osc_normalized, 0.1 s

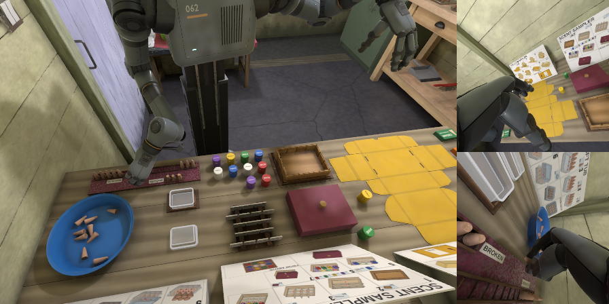R 290 -382 878, -28 -55 -78, 88 -47 1, 0, tips 16 35 124, 25 59 125, 6 44 71, -13 40 62. L 372 420 1226, 1 0 -100, -98 -17 -1, 96, tips 17 13 122, 29 -106 123, 6 -107 125, -18 -107 121. Base. Camera 796 -207 1551, -59 21 -78, 35 94 -1

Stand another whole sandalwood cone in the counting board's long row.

[-0.020, 0.081, 0.018, 0.191, -0.085, -0.030, 1.00, 0.000, 0.000, 0.000, 0.000, 0.000, 0.000, 0.000, 0.000, 0.000, 0.000, 0.000, 0.000, 0.000, 0.000, 0.000, 0.000, 0.000, 0.000, -1.00, 0.000, 0.000, 0.000, 0.000, 0.000, 0.000, 0.000, 0.000, 0.000, 0.000, 0.000, 0.000, 0.000, 0.000, 0.000]
